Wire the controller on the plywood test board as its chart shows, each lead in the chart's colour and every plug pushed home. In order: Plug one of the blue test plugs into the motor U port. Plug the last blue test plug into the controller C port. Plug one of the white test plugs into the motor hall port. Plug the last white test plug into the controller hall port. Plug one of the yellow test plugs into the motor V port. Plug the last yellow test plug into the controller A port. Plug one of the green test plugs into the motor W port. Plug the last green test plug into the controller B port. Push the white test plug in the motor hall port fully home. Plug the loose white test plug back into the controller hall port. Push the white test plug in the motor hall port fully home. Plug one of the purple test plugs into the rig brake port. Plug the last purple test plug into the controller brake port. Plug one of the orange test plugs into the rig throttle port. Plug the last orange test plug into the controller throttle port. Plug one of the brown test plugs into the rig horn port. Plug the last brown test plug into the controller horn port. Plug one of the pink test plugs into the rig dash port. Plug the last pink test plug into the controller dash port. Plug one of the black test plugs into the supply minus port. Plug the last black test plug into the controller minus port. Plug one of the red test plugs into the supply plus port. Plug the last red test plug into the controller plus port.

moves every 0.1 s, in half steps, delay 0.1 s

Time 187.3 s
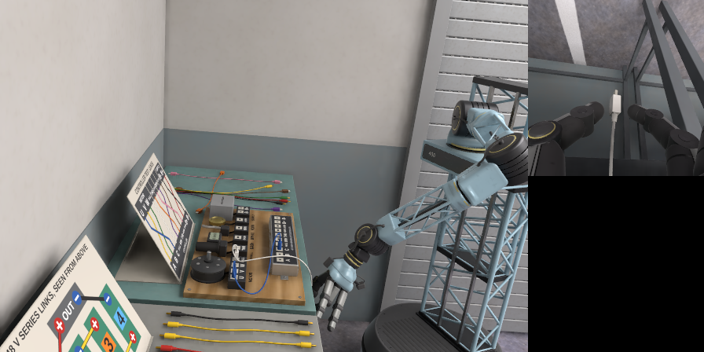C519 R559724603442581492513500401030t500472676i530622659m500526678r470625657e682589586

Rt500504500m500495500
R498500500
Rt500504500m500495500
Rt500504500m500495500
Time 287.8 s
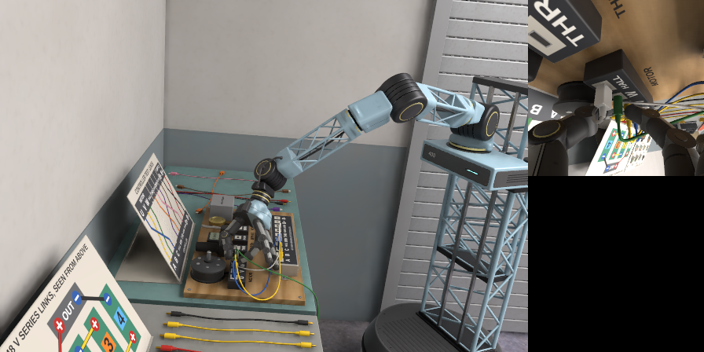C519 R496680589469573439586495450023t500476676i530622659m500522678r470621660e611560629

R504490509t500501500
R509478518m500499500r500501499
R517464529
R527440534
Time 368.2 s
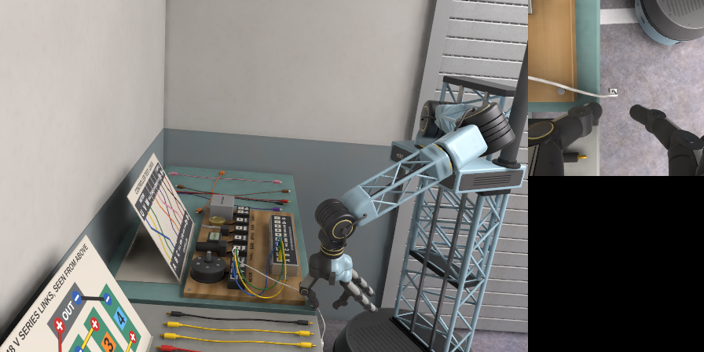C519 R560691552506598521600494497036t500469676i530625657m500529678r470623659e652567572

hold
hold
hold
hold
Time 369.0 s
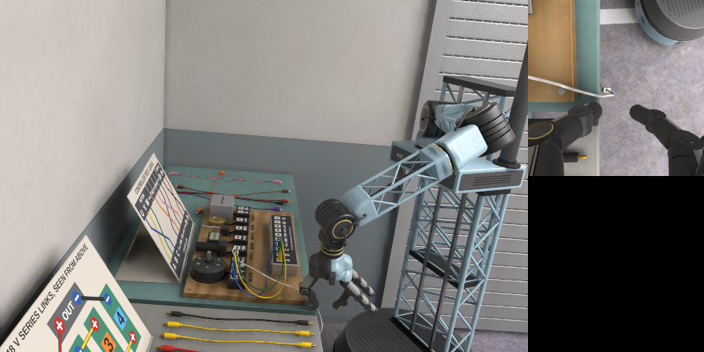C519 R560691552506598521600494497036t500469676i530625657m500529678r470623659e652567572

R517498502495506503500t500502500m500498500r500502498
R537496501487512505500
R560494500480516509500t500507498i500495504m500489497r500499500
R566496502476522512500t500502500i500500501m500499500r500503497
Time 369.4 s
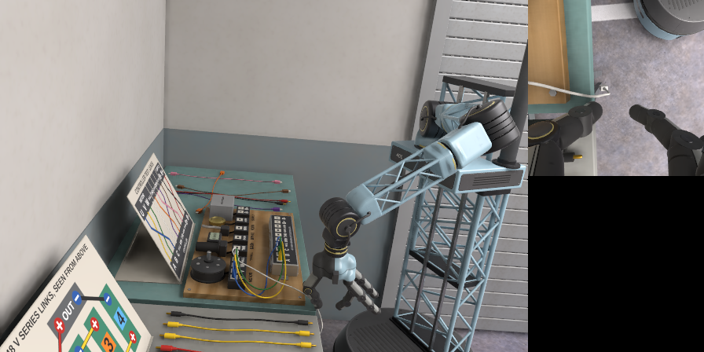C519 R564691552505599516600496493034t500470676i530625657m500528678r470622659e656564572

R553502507475530514500t500504499i500499501m500495499r500503497
R534510512473534517500t500508498i500495505m500490497r500501499
R516518517476536518500t500499501i500502499m500502501r500503497
R507520519478538518500r500503497
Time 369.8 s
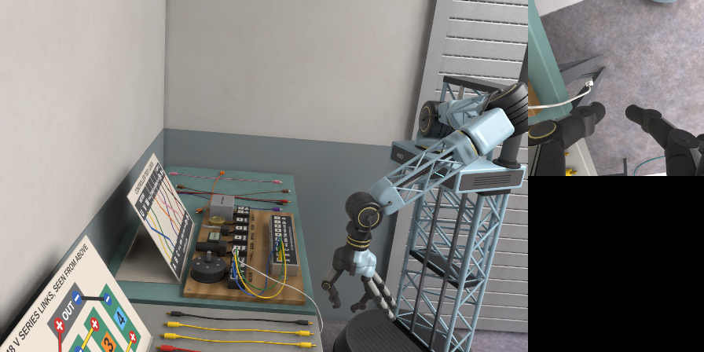C519 R575692553495600497596504472022t500475675i530623659m500521676r470619662e668553574

R504522517478538518500r500503497
R502520518476538520500
R504520517478536520500r500503497e516488504
R506520517480534517500r500505496e538516497
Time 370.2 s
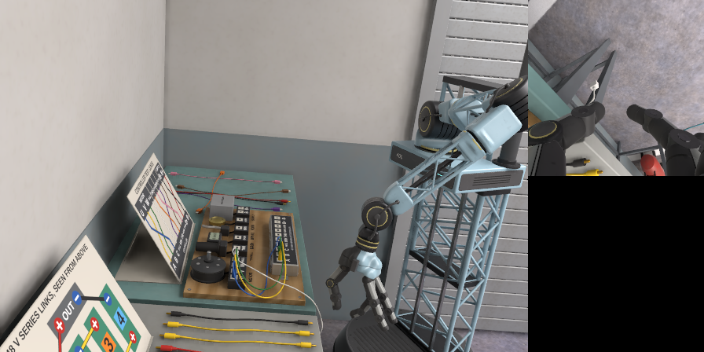C519 R576697556479596484583509445028t500473676i530624657m500525678r470617664e674549575

R504520516480534517500e582568488
R505522513478536520500r500505496e604594489
R507522511478536520500r500505496e602594495
R504522516476536520500r500504496
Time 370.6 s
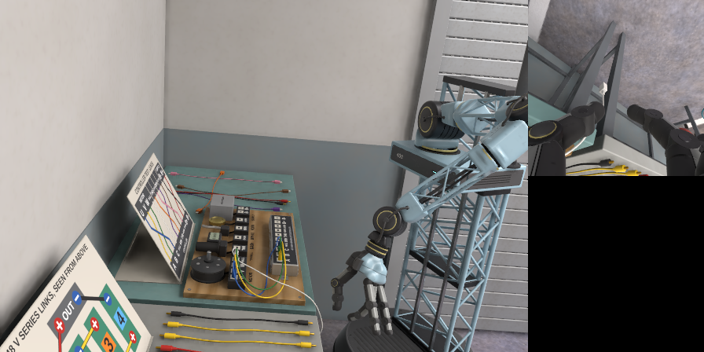C519 R577701560462590478564509424029t500473676i530625657m500525678r470620661e687559574

R503520514478534520500
R504518509482528517500r500504496
R503516505486520512500
R503512505490514509500
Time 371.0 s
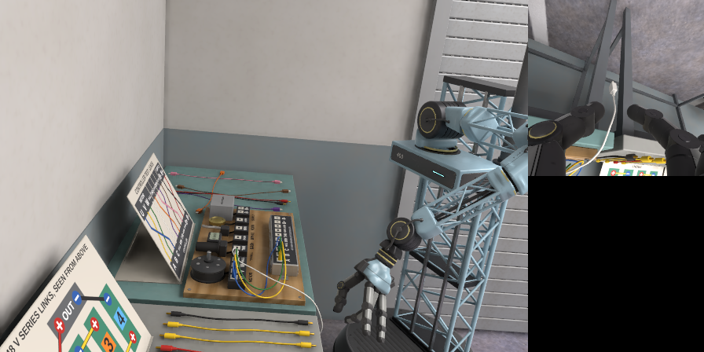C519 R577705563445580477541503409029t500473676i530625657m500525678r470621661e704575575

R503508503493510506500
hold
hold
hold
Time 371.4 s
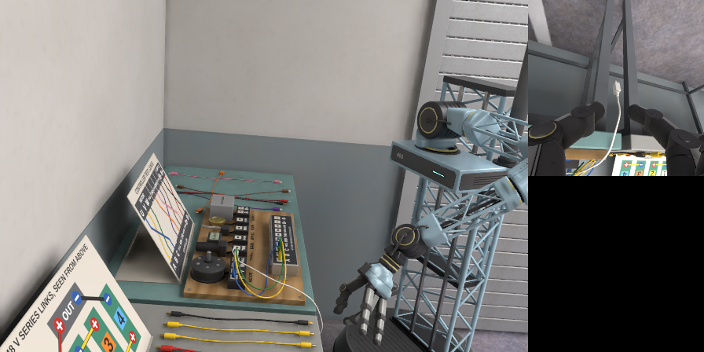C519 R577707564440577478534499406029t500473676i530625657m500525678r470621660e709581576

hold
hold
R485514491501502506500
R471532484502504510500
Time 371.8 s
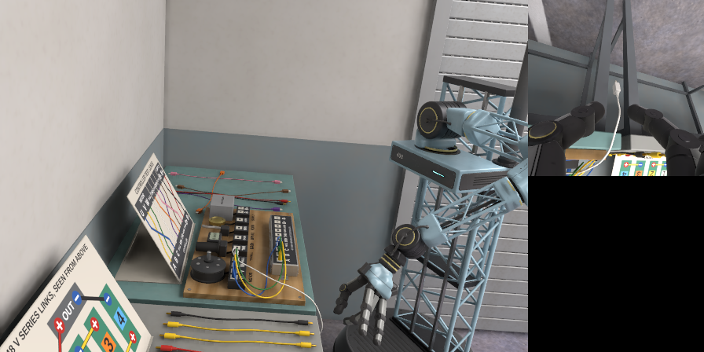C519 R577707564440577478534500406029t500473676i530625657m500525678r470621660e710581576

R462546479503506512500r500505496
R455552476503506514500
R451554477503506514500r500503497
R453552479503506512500
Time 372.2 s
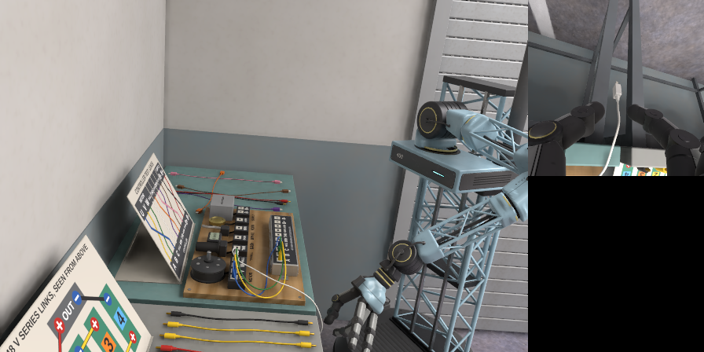C519 R569715559433572482530505405029t500473676i530625657m500525678r470624657e707594575

R459544485
R467532492
R481518497
hold
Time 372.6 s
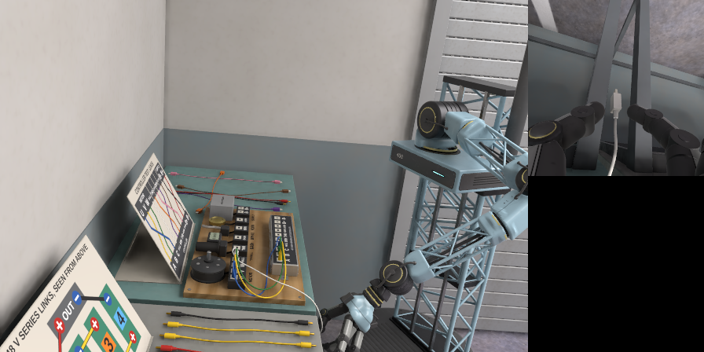C519 R560725556429569485527508404029t500473676i530625657m500525678r470625657e701606574

hold
hold
R500500498t500502500m500499500
R500498498t500505500m500496500
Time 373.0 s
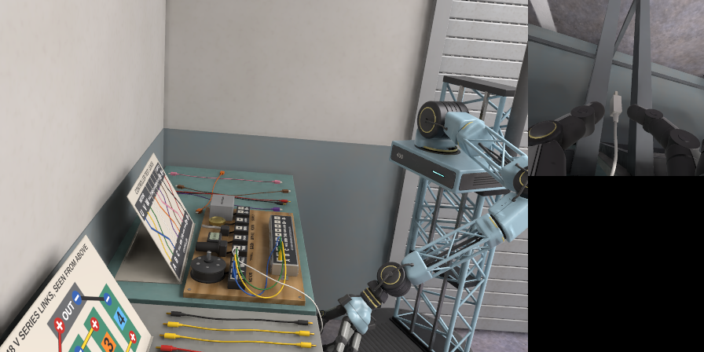C519 R559726556429568485528507404029t500473676i530625657m500525678r470625657e700607575

hold
Rt500505500m500496500
R500500500t500505500m500496500
Rt500505500m500496500
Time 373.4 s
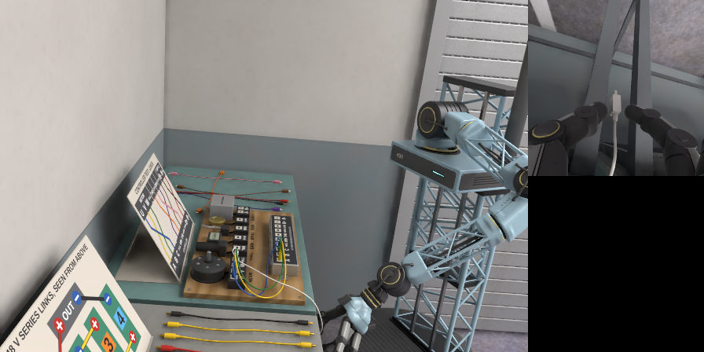C519 R559725556429568485528507404021t500477676i530625657m500522678r470625657e700607574

Rt500505500m500496500
Rt500505500m500496500
Rt500505500m500496500
R502496500t500505500m500496500
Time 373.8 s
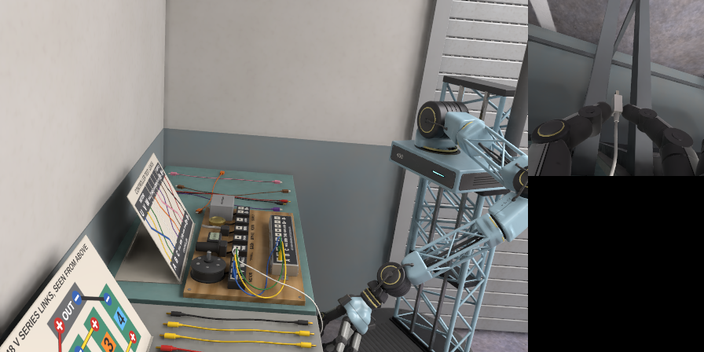C519 R559725555429568485528507404011t500482676i530625657m500517678r470625657e700607574

R515484502t500504498i500499501m500493497r500499501
R530466503t500512494i500496504m500480491r500493506
R542440504500498500500t500520489i500493506m500468483
R545418507502494500500t500522489i500491507m500467482r500493506e556434511
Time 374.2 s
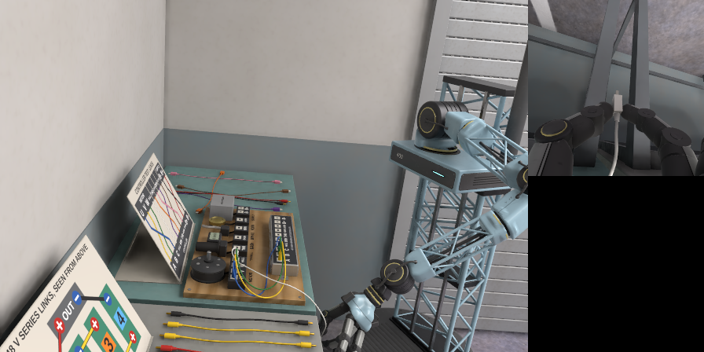C519 R563722556429568484528507404007t500485676i530624658m500515677r470623658e703603575

R528394512501488498500i500490507m500467482r500492506e546420509
R506378515501480498500i500493505r500492506
R484370518503476495500r500492506
R470370522502472493500i500501499r500492505
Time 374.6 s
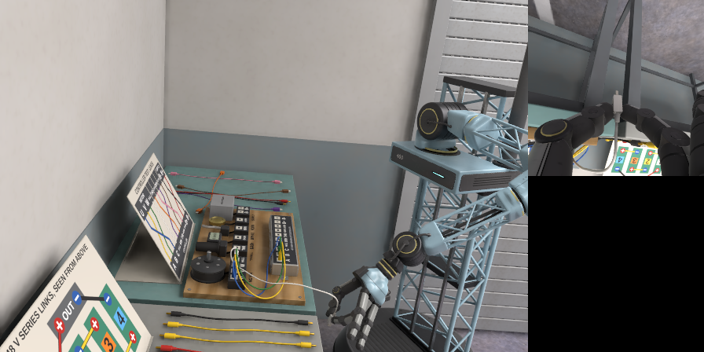C519 R569701558431569478537507407005t500486675i530608670m500515677r470614666e713588577

R450376525502466493500r500492505
R433386529504460491500r500493504
R419400532504456491500i500504498r500493504e379438478
R412410534504452491500e361452481
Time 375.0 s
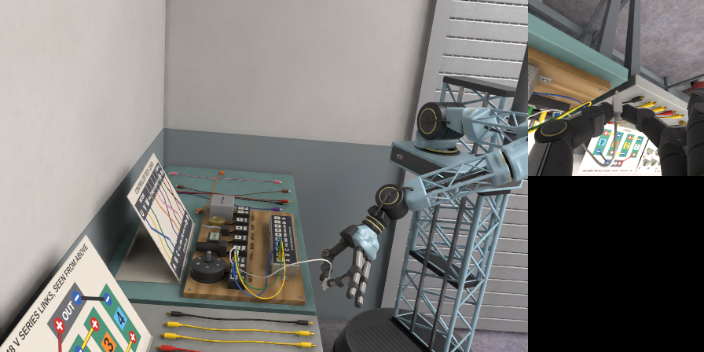C519 R560674562442574464559507419005t500486675i530604673m500515677r470605672e702568575

R414418536501452489500r500495502e351454488
R416424535501456489500e345454499
R418432543502458491500i500499500r500497501e347462507
R423442554504458491500r500496502e345470516
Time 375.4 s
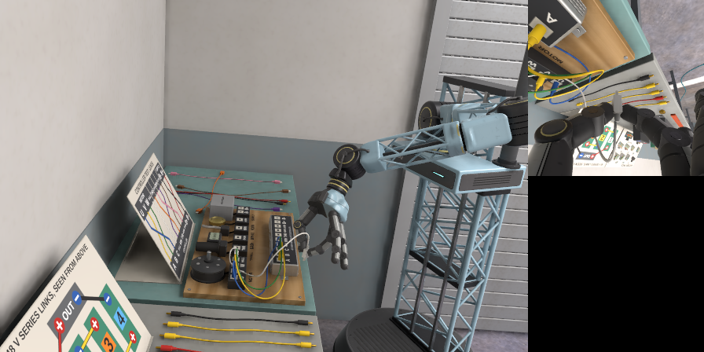C519 R544657569462578450583504444005t500486675i530608670m500515677r470598675e672558572

R425452564504458491500i500497501e347488521
R430466577502458491500i500495503e350512525
R437478586501460489500i500494503r500499500e351514533
R441484587502464491500i500494503e360508541
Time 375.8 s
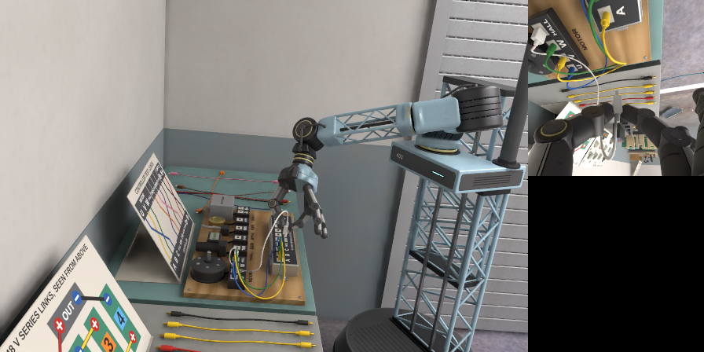C519 R531647580481581445595500468005t500486675i530605672m500515677r470595676e642556576

R446488583502466491500e375510543
R460492570501472494500i500496502e400514539
R469494551501480496500
R482496529501488498500
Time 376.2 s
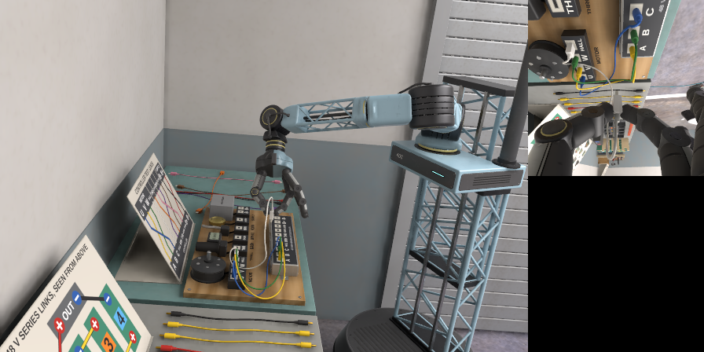C519 R519644599502583444600494495005t500486675i530598675m500515677r470594676e616558584

R493496512
hold
hold
hold
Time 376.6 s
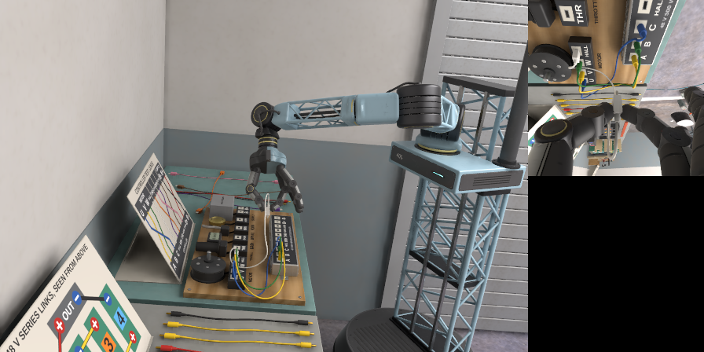C519 R517643603506583444600493501005t500486675i530596676m500515677r470594676e611559587

R508508517498496500500e494482508
R517516537498494500500e482468519
R528524561498490500500e478480518
R536534578499486502500e467484525
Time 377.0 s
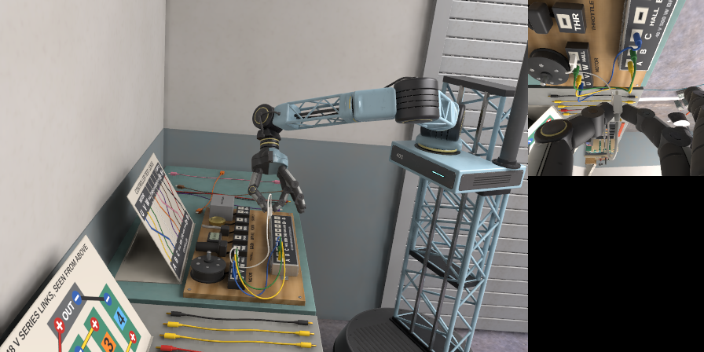C519 R519646608508582444600493504005t500486675i530596676m500515677r470594676e609555589

R539550575499486502500e460484530
R534562564498488500500
R525574535
R512578507
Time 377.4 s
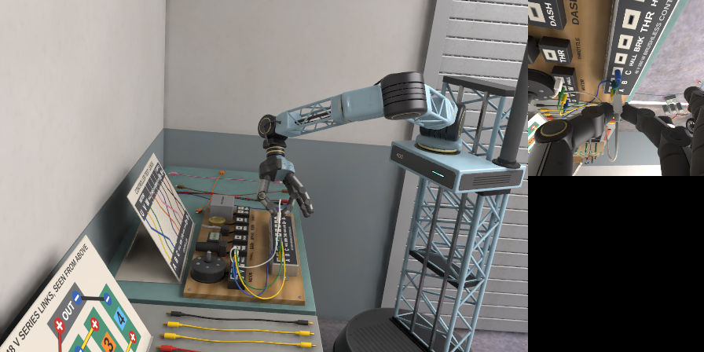C519 R526655621511581443599495513005t500486675i530596676m500515677r470594676e602554594

R505564495502498500500
R503546495e495534495
R501524498e501522494
hold
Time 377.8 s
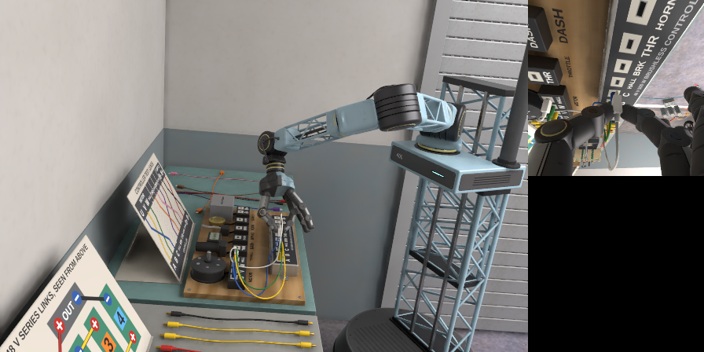C519 R528670622513581443599494515005t500486675i530596676m500515677r470594676e599562593

hold
hold
R502506501
R502512501500502502500
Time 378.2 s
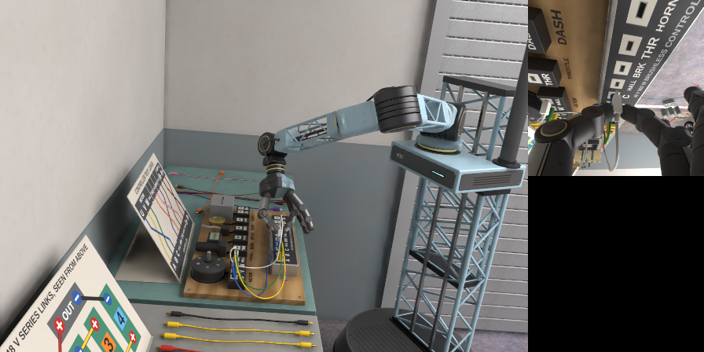C519 R528670622513582444599495514005t500486675i530596676m500515677r470594676e599563593

R502516501
R502514500
R500512500
R500510500
